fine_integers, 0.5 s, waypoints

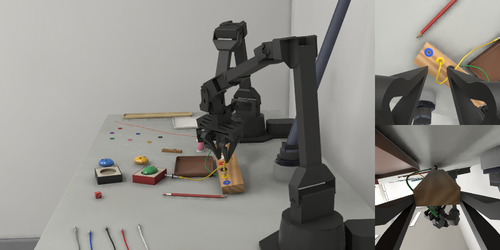R 190 -98 75, -2 98 -18, -99 1 14, 60. L 206 98 99, -16 -19 -97, 58 -81 7, 31. Camera 333 1450 527, -2 -97 -24, -100 3 -2
19003,-9787,7495,-12740,14436,12250,5976,20589,9824,9944,28469,8963,-3142,3050

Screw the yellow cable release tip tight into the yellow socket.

15542,-9860,7272,-12690,14476,12298,5530,22730,12228,13877,25353,16726,-3123,3050
